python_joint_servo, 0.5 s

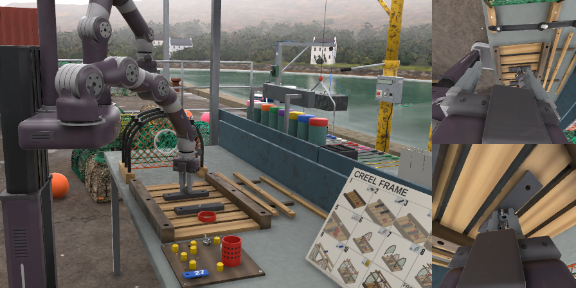R joints -50 81 17 43 0 39 167, 389 201 50, 0 0 -100, -89 45 0, 21. L joints 52 0 8 126 0 47 36, 231 406 418, 0 0 -100, 100 -4 0, 94. Torso joints 828. Base. Camera 259 -1454 591, 14 97 -21, 99 -14 2
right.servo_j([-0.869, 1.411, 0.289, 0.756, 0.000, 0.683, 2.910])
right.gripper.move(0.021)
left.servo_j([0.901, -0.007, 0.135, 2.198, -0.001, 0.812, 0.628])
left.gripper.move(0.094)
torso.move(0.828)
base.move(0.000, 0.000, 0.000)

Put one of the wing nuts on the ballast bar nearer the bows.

right.servo_j([-0.868, 1.419, 0.283, 0.749, 0.000, 0.691, 2.937])
right.gripper.move(0.054)
